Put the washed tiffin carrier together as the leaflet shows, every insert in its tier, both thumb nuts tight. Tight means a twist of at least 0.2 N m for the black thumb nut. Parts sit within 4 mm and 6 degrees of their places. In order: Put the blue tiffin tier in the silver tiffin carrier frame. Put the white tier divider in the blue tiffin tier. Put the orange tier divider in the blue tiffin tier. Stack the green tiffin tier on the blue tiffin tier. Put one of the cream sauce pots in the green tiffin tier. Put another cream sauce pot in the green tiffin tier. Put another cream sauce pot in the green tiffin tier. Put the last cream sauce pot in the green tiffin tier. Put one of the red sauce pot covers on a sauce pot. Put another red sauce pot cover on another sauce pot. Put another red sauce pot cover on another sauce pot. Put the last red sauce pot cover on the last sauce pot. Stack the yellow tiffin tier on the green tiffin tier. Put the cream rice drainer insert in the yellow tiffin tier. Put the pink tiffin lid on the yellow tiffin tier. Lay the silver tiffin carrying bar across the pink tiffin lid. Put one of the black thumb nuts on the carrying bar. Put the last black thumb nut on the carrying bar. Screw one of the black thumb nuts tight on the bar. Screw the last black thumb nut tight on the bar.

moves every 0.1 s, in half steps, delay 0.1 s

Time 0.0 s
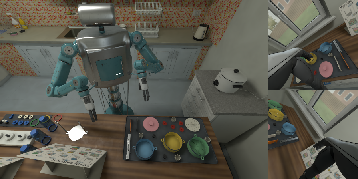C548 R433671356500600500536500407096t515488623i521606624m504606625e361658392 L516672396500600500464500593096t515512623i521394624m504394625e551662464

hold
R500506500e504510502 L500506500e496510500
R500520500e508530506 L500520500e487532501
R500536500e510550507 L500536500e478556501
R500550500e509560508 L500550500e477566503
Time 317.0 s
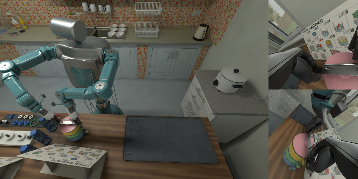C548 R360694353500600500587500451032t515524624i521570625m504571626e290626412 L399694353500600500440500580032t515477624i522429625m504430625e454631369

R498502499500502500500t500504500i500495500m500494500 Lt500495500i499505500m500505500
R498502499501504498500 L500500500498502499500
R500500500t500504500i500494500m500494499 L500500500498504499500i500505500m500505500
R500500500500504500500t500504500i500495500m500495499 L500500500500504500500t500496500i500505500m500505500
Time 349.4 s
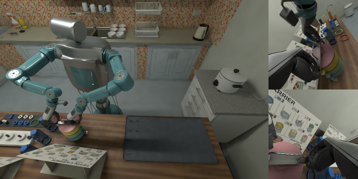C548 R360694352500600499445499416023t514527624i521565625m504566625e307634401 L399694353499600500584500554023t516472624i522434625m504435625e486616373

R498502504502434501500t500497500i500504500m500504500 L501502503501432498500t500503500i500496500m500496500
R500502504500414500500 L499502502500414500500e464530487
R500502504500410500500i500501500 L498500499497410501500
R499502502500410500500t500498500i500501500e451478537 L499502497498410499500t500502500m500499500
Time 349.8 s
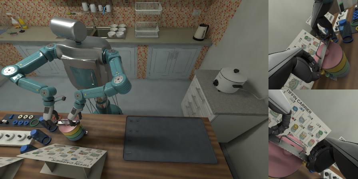C548 R360694353499600500490500401029t514525624i521569625m504570625e298631406 L399695354500600501550499587029t516475624i522430626m504431625e482621372

R500502500501414498500t501499500 L499502497498414499500t499501500m500499500
R501500498501442498500t501499500i500501500 L499500497498442499500t499501500i499500500e445510491
L500500500t499501500
R500500500 L503500499501496498500m500499500
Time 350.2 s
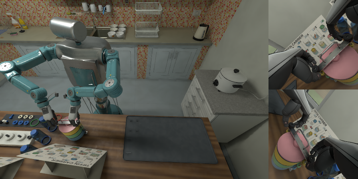C548 R360695353500600500539500408031t515524624i521570625m504570625e290627412 L398695353500600500502501600031t515476624i521430626m504430625e470626369

hold
L500500500500500500500
hold
hold
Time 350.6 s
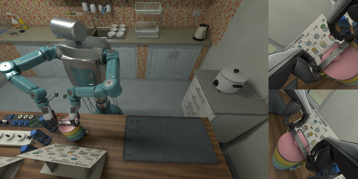C548 R360695353500600500539500408031t515524624i521570625m504570625e290627412 L399695353500600500502500600032t515477624i521430626m504429625e469625369

R500500500t500505500i500496500m500495500 L499500502500502500500t500495500i500506500m500504500
R498502499500502500500
R498502499500504500500i500496500m500495500 L499500502500504500500i500506500m500504500
R498500499500504500500t500504500i500496500m500496500 L499500502500504500500t500496500i500501499m500504500
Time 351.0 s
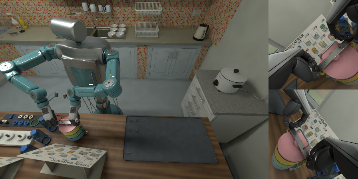C548 R360695353500600500538500407024t515528624i521566625m504566625e290627413 L399695353500600500503500600024t515473624i521434626m504433625e469625369

R500500500500504500500t500499500i500496500 L499500502500504500500t500496500m500504500
R500500500500510500500t500503499i500499499m500499499 L500500500500510500500t500499500i500504499m500499500
R501500503500538500500t501509498i499496499m500498499 L502500501502538501500t500494498i500509498m500501499
R501498503500568500500t501515496i499493498m500496498e528514475 L504500502502570501500t501491497i500511498m500502499e560482513
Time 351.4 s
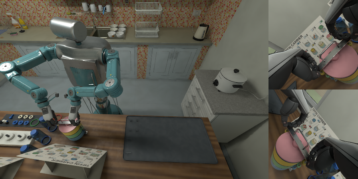C548 R360695353500600500531500405022t515528624i522565625m504564625e290627412 L399695354500600500510500599022t515471625i521434625m504435625e470625369

R502498501500586500500t502514496i499491498m500495498 L504500502500586500500t500490497
R503496499500590500500t502514496i499489497m500493498 L504498502500590500500t500489497i499510497m501503499
R502496496500590500500e568516455 L502498501502590501500t499488497i499512497e549470517
R502496496499584502500 L503498499502586501500t499488496i499512496
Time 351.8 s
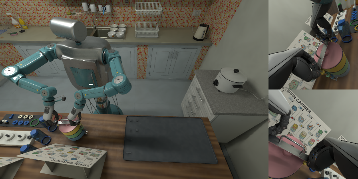C548 R360695353501600500472501404019t514530624i521564625m504564625e298631406 L399695354501600500565499576020t517470624i521435626m504435625e483621372

R501496498499556502500 L501498498499556502500m500503499
Ri500492497 Lt497488496i500513496
hold
hold
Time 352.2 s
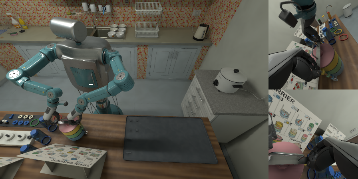C548 R360695353500600500442500418019t514529624i521562625m504564626e308634401 L399695353500600500586500552019t519470624i521435626m504436625e486617373

Rt502508498i499497499m500497499 Lt498494498i499506498m500501499
Rt499500500i499500500m500500501 Lt501500500i499499500m500501500
Rt500499500i500501500m500501500 Lt501501500i499498500m500499500
Rt500499500i500502500m500502500 Lt501502500i500498500m500499500
Rt501499500i500502500m500502499 Lt500502500i500498500m500498500
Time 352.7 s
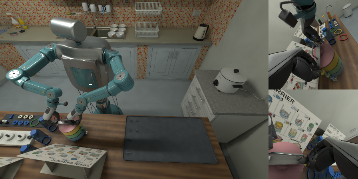C548 R360694352500600500443500418022t513527624i521563625m503565626e308634401 L399694353500600500586500552022t519471624i521433626m504435625e486617373

Rt500498499i500503500m500503499 Lt500503500i500498500m500497500
R500500500t501495500i500505501m500505500 Lt500504500i500497500m500496500
Rt501496500i500505501 Lt498504500
Rt501498500m501503500 Lt497503500
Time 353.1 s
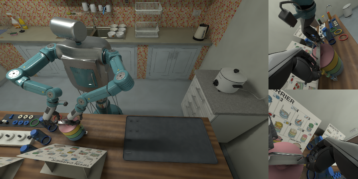C548 R360694352500600500443500418030t514524624i521568625m503570626e308634401 L399694353500600500586500552029t519475624i521430626m504431625e486616373

Ri500502500
R499500502500482500500t501500500 L499500502501484498500
R497500503500452500500 L499500502501452498500t499501501m500499501
R496500505500430500500e443480532 L499500502500428500500e479526493
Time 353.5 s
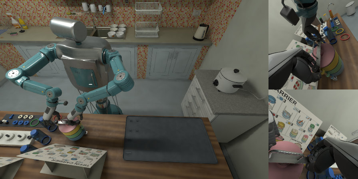C548 R360694352500600500450500413034t515522624i521571626m504572625e307633401 L399694353501600501581499559032t516477624i521429626m504430625e486617373

R496500505500420500500 L497498501499420502500
R499500502500420500500 L498498499500420500500t499500500
R500500500500420500500e454482536 L499502497500418500500e437518484
R499500497500438500500 L499500497498436499500
